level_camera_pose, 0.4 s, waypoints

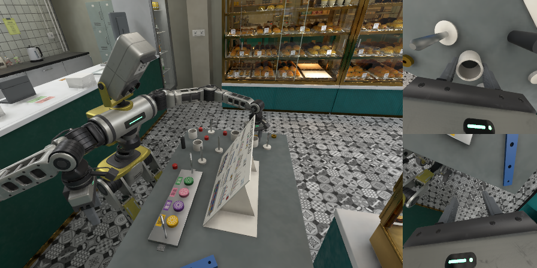R -339 487 388, 0 100 0, 36 0 -93, 57. L 262 644 958, 0 100 0, -97 0 -25, 53. Base. Camera 1529, -3 52 85, 100 6 0
R415622347500600500536500407057 L565661490500600500403500475053 B500500500

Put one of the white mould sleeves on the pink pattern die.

L556651493500600500402500478040
